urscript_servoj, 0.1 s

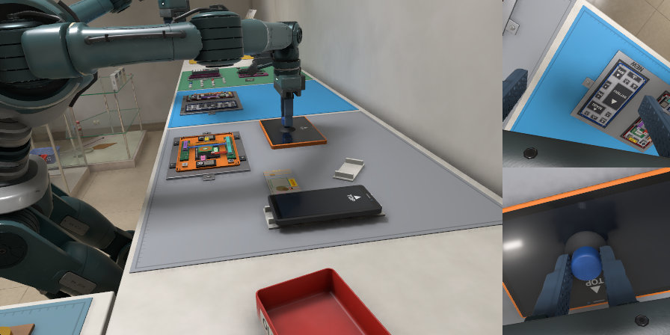R joints 90 24 -96 63 -86 85 -121, 588 -164 890, 0 1 -100, 34 94 1, 27. L joints 110 34 -84 104 -69 102 -106, 402 111 1078, 0 0 -100, 0 100 0, 110. Torso joints 347. Base. Camera 98 -934 1179, 40 82 -42, 89 -46 -6
servoj([1.5786, 0.4183, -1.6733, 1.0923, -1.5077, 1.4783, -2.1203]) # right
rq_move(193) # right
servoj([1.9164, 0.5932, -1.4612, 1.8236, -1.2106, 1.7837, -1.8547]) # left
rq_move(0) # left
set_torso([0.347])
set_base([0.000, 0.000, 0.0000])

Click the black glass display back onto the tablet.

servoj([1.5918, 0.4181, -1.6692, 1.0936, -1.5023, 1.4945, -2.1189]) # right
rq_move(218) # right
servoj([1.9167, 0.5939, -1.4609, 1.8249, -1.2103, 1.7836, -1.8540]) # left
set_base([0.000, 0.000, -0.0001])
